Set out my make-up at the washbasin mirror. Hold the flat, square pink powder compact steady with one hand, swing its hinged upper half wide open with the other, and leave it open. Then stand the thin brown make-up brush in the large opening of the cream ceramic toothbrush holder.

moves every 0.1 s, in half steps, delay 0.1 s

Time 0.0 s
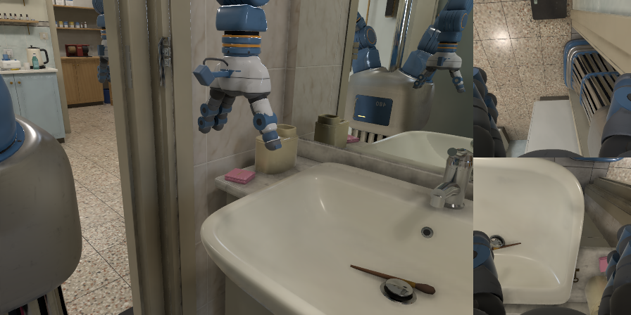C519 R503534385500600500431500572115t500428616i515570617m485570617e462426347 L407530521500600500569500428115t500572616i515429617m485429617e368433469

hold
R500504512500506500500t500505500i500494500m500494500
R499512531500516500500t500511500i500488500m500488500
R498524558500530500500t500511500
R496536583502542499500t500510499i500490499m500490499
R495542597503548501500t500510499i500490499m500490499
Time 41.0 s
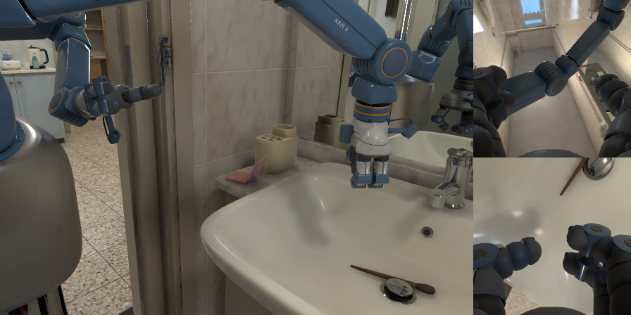C519 R564561400505599511487511401021t500478607i515522609m485522609e493475374 L452524407579476444558500582080t500552616i515449617m485449617e384489493

R533526486497562495500
R532530491497550495500
R528528496498532497500
R517520497499516498500i500500501
R506508499
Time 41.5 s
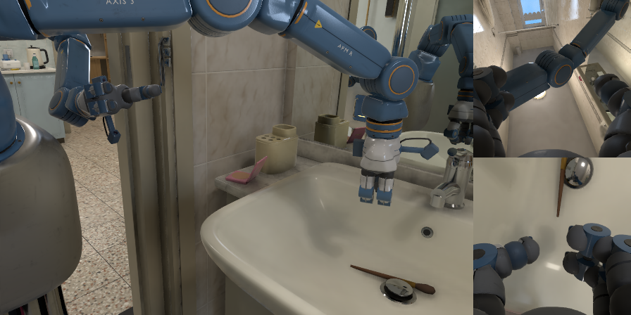C519 R571568398511599505451510413022t500477608i515522609m485522610e495486377 L452524407579476444558500582080t500552616i515449617m485449617e384489493

hold
hold
hold
R500502500 L499504498
R500512500e502514495 L499512498e500514500
R499528498e502528495 L500526500e498526501
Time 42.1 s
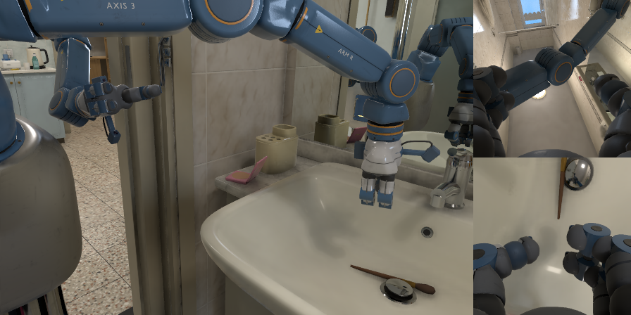C519 R572569398511599505451510414022t500477608i515522610m485522610e495489376 L452525407579476444558500582080t500552616i515449617m485449617e384491493

R499540498e501540497 L500540500e498540501
R501548502e500548500 L500548500e498548501
R498548501e500548500 L498548501e502548499
R498544501e500544500 L499546498e502544499
R500544500e500544500 L499546498e500544500
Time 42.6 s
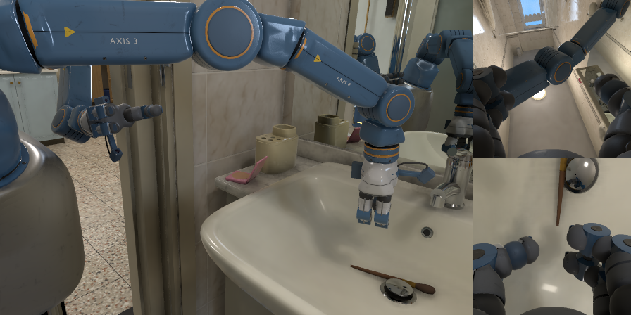C519 R572581398511599505451510414022t500477608i515522610m485522610e495502376 L452537408579476444558500582080t500552616i515449617m485449617e384503493

R502534499e500536500 L499536498e497536499
R499532498e500534500 L500534500e500534500
R497540499e500540500 L499540498e500540500
R500544500e500546500 L499544498e500544500
R500542500e500544500 L500542500e498542501
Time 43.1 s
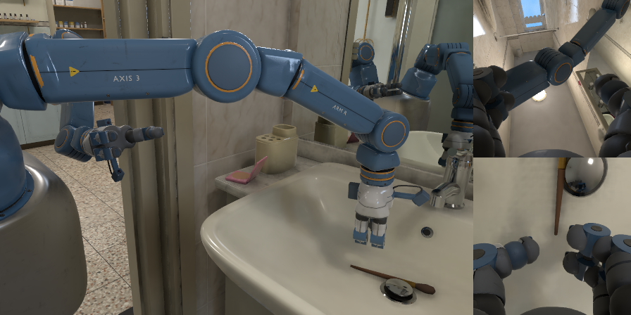C519 R571591398511599505451510414022t500477608i515522610m485522610e495510376 L452547407579476444558500582080t500552616i515449617m485449617e384512493

R500538500e500540500 L500538500e498538501
R500528500e500532500 L497528499e496530500
R500514500e498518501 L497514499
L500504500
hold
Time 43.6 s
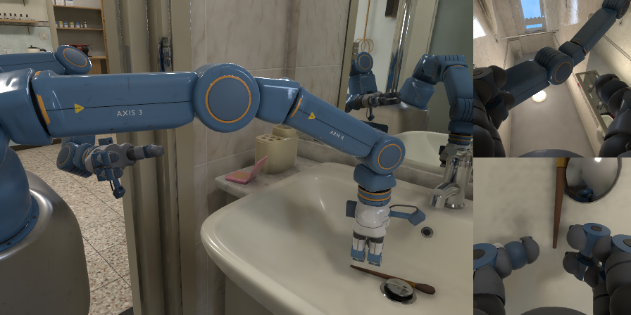C519 R572600398511599505451510414022t500477608i515522610m485522610e495520376 L452556407579476444558500582080t500552616i515449617m485449617e384521493

hold
hold
R499506498
R497526499
R496546500
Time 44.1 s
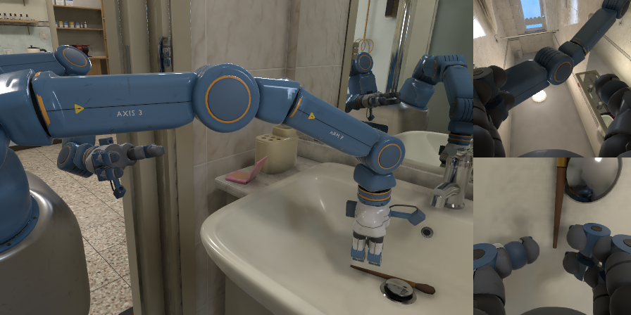C519 R572600398511599505451510414022t500477608i515522610m485522610e495521376 L452556407579476444558500582080t500552616i515449617m485449617e384521493

R497548499
R498538501
R500524500
R500514500
R499506498
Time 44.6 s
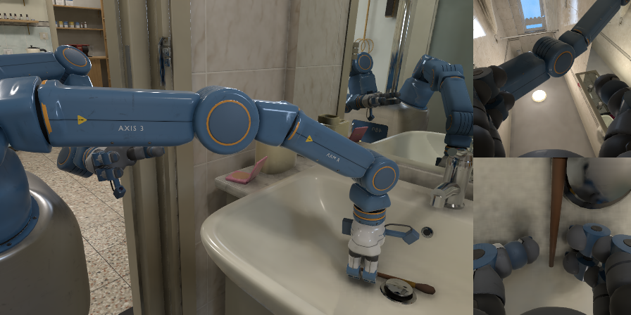C519 R571610398511599505451510414022t500477608i515522610m485522610e495529376 L452556407579476444558500582080t500552616i515449617m485449617e384521493

hold
hold
R500506500
R500510500
hold
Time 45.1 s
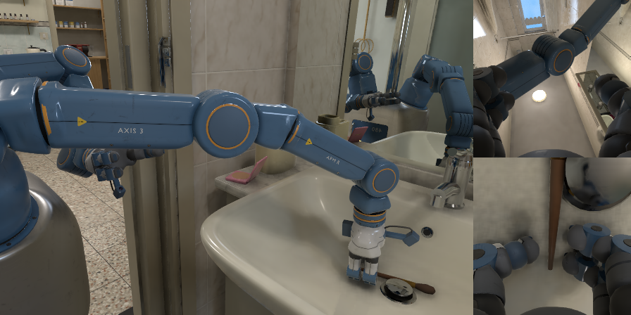C519 R571611398511599505451510414022t500477608i515522610m485521609e495530376 L452555407579476444558500582080t500552616i515449617m485449617e384521493

hold
R500506500t500502500i500497499m500498500
R500504500t500505500i500494499m500496500
R501504502502500499500m500496501
Rt500505500i500495500m500496501
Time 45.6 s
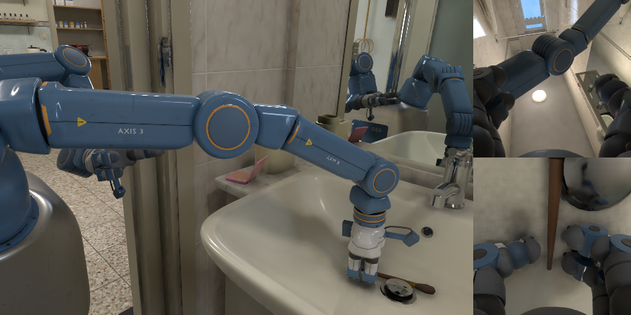C519 R571611398511599505451510414016t500480608i515518609m485519609e495530376 L452556407579476444558500582080t500552616i515449617m485449617e384521493

Rt500505500i500495500m500496500
Rt500505500i500495501m500495500
Rt500505500i500494502m500495501
Rt500505500i500494502m500495502
Rt500505500i500493501m499494503
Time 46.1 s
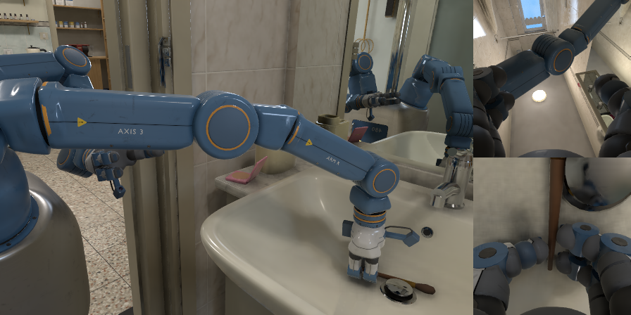C519 R571611398511599505451510414005t500486608i515513611m485514609e495530376 L452556407579476444558500582080t500552616i515449617m485449617e384521493

Rt500505500i500498500m499494501
R498500501t500499500i500500499
R498496501t500501499i500498499m500500499
R500488500t500503497i500497498m500499498
R500480500
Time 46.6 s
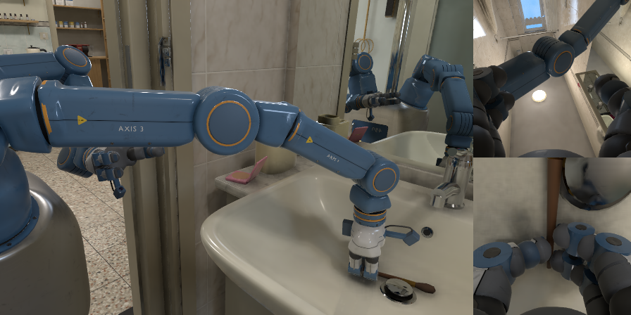C519 R571610398511599505451510414000t500489608i515509611m485509610e495527376 L452556407579476444558500582080t500552616i515449617m485449617e384521493

R500476500i500497499
R500478500
R499486498t500502499i500498499m500499499
Ri500498499m500498499
Rt500502499i500498499m500498500
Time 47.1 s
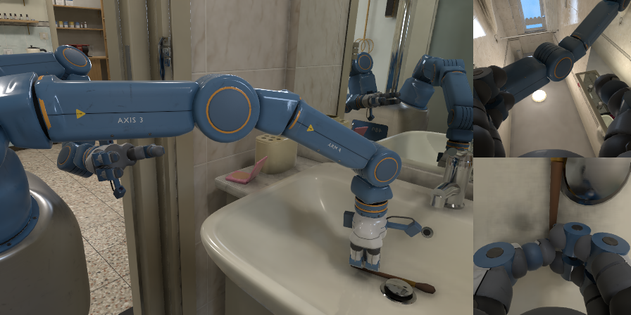C519 R571605398511599505451510414000t500492606i515507610m485508609e495523376 L452556407579476444558500582080t500552616i515449617m485449617e384521493

R498500501
Rm500498500
R500498500500498500500
R502498499499484498500t500498501i500503500m500502501
R501498497498466497500t500491502i500509501m500509501
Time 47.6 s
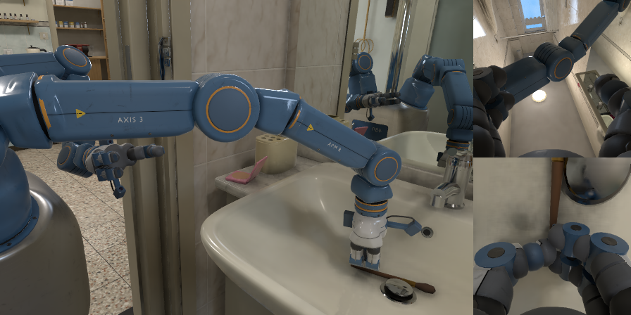C519 R571605398511599506455510411000t500492606i515506610m485507610e495523376 L452556407579476444558500582080t500552616i515449617m485449617e384521493

R503496496497446495500t500486503i500511499m500513502
R503494496494428494500t500487502i500513501m500511499
R503492494493418492500i500510500m500509500
R504492495495416491500t500496500m500505499
R503494496495416491500
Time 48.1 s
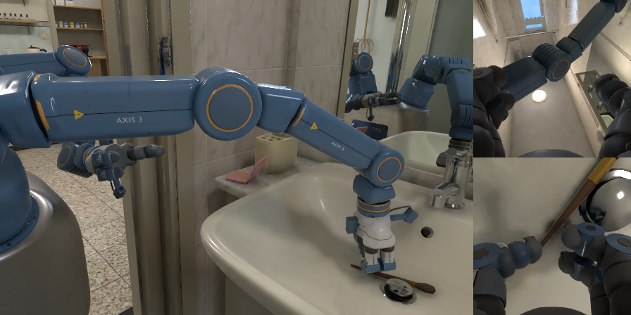C519 R572604397513599509519507402018t500478608i515519610m485519610e496521373 L452556407579476444558500582080t500552616i515449617m485449617e384521493

R503496496494416490500
R505494497493416488500
R504496495493416488500
R503498498493418488500
R505498497493418488500
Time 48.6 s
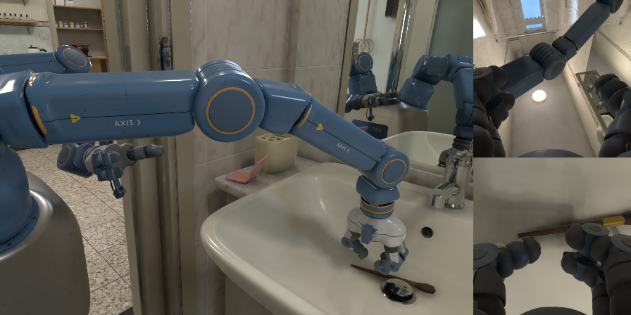C519 R573603396514598514583496445020t500478608i515521610m485520609e497520368 L452556407579476444558500582080t500552616i515449617m485449617e384521493

R505498497492416486500
R505498497492416486500
R506498499492418486500
R506500499493418483500
R506502499492418482500
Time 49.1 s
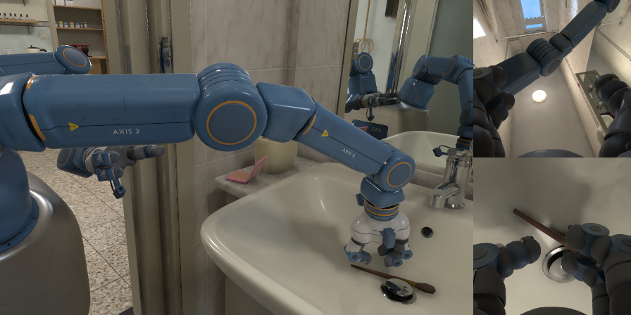C519 R575603396515597518596481519020t500478608i515521610m485520609e498521364 L452556407579476444558500582080t500552616i515449617m485449617e384521493

R506500499492418482500
R506500499490418483500
R506502499490422483500
R504502500494438485500
R503500498497458490500
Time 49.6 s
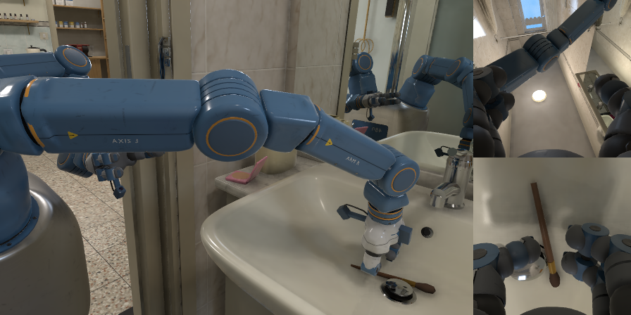C519 R576603396516596521560473575020t500478608i515521610m485520609e498524362 L452556407579476444558500582080t500552616i515449617m485449617e384521493

R502498499497478495500
R501500502499492498500
hold
hold
R498516497
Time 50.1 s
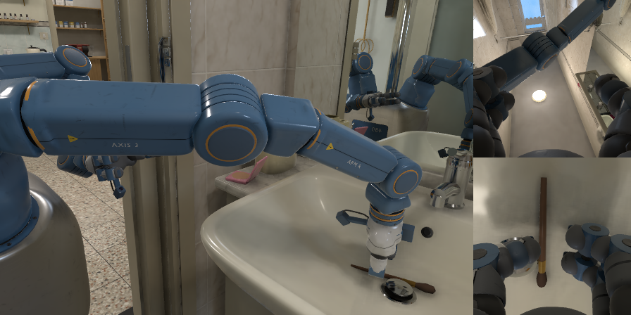C519 R577603396516596522547472584020t500478608i515521610m485520609e498525362 L452556407579476444558500582080t500552616i515449617m485449617e384521493

R496532497
R496534497
R499526498
R499518498
R500514500
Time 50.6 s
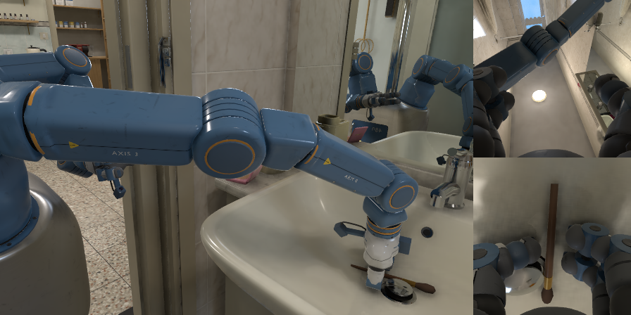C519 R577610395517596522547472584019t500479607i515521610m485520609e498530362 L452556407579476444558500582080t500552616i515449617m485449617e384521493

hold
R499510503t500497502
hold
Rt500496503
Rt500499503i500496500m500497500
Rt500502502i500494499m500495500
Rm500495500
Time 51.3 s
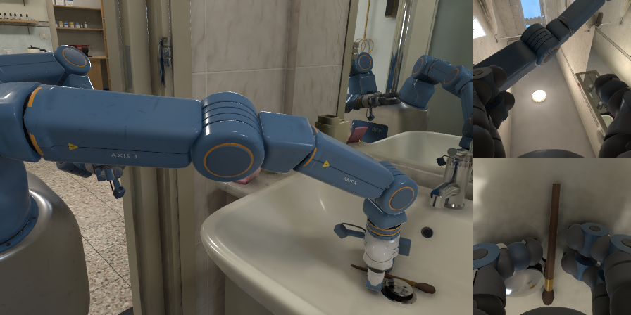C519 R577610395516596522547473584016t500481606i515520610m485519610e498532363 L452556407579476444558500582080t500552616i515449617m485449617e384521493

Rt500503502i500494500m500495500
Rt500502502i500494501m500494501
Rt500502502i500494502m500493502
Rt500503502i500493502m500493502
Rt500503502i500493500m500500498
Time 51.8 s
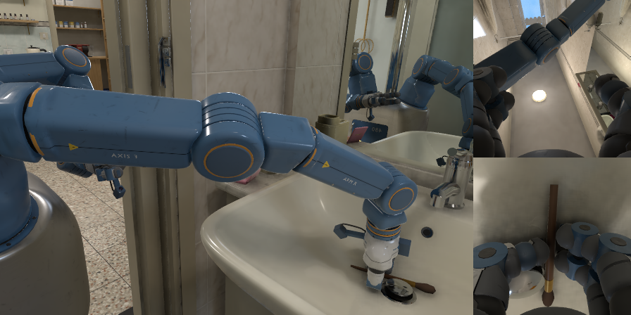C519 R577611395517596522547473584003t500486607i515511612m485512612e498532363 L452556407579476444558500582080t500552616i515449617m485449617e384521493

Rt500499501i500499499m500498499
Rt500500499i500499497m500497497
Rt500500498i500498496
hold
Ri500498499
Rm500498499
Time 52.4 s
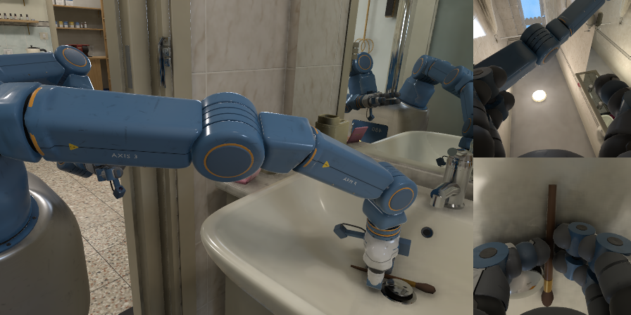C519 R577611396517596522547472584002t500486606i515510610m485511611e498532363 L452556407579476444558500582080t500552616i515449617m485449617e384521493

hold
hold
R497500499
R497494499
R499488498i500499499
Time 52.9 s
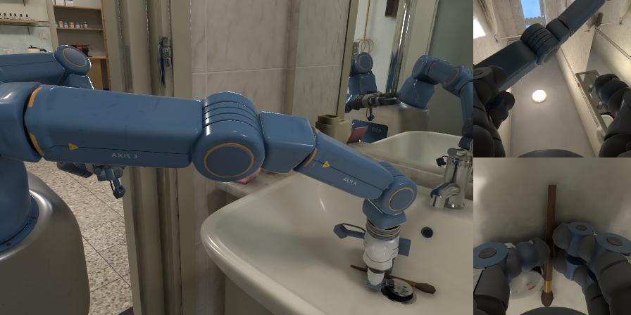C519 R577611396517596522547472584002t500486606i515510611m485511611e498531362 L452556407579476444558500582080t500552616i515449617m485449617e384521493

R499482498
R500476500i500499499m500498499
R500476500t500501500
R500484500t500502499i500498499m500497498
hold
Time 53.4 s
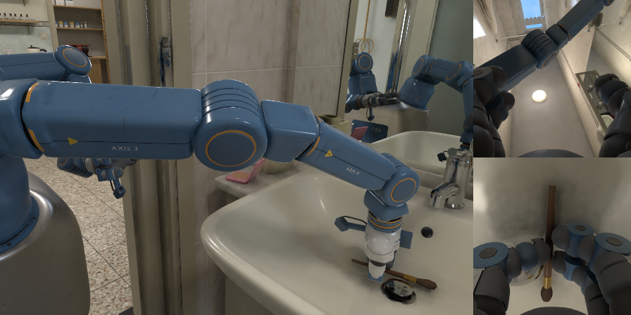C519 R577606395516596522548472584001t500486606i515509610m485510610e499526361 L452556407579476444558500582080t500552616i515449617m485449617e384521493

hold
hold
R492492498498500501500
R484486495497500504500
R468482493496500509500m500497499
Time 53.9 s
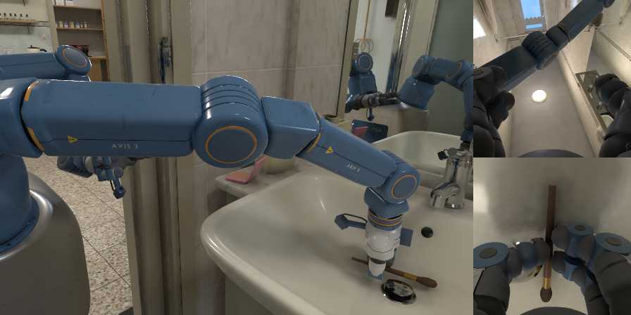C519 R576605395516596522548473584000t500486606i515509610m485510610e499525361 L452556407579476444558500582080t500552616i515449617m485449617e384521493

R452486488496500514500
R438492484494498517500t500503498
R432500481492498518500
R434508484493500516500
R441514485495500512500
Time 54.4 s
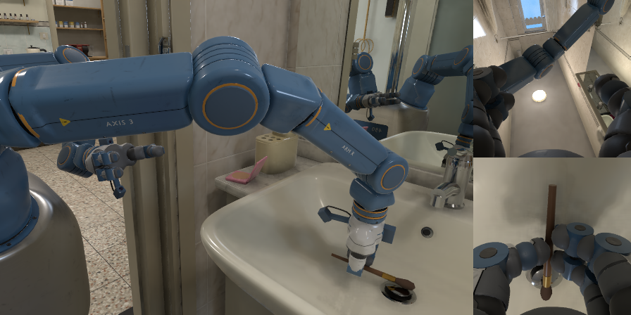C519 R561603392502599517550484585000t500487606i515509610m485510611e497510356 L452556407579476444558500582080t500552616i515449617m485449617e384521493

R452518488496500509500
R463520491498500508500
R476518495i500498499
R489514497
R496508497t500501499i500498499m500497498
